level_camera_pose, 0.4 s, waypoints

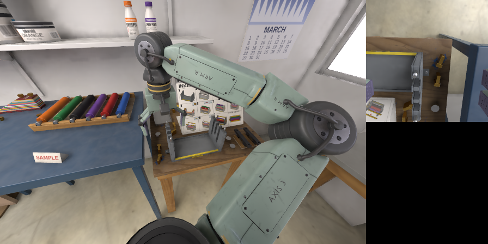R -66 296 326, 0 100 0, -96 0 -27, 120. Base. Head -15 39. Camera 1355, 0 64 77, 100 0 0
R484574331500600500404500473120 B500500500 E500500

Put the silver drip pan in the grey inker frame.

R484574332500600500404500473120 B532569466
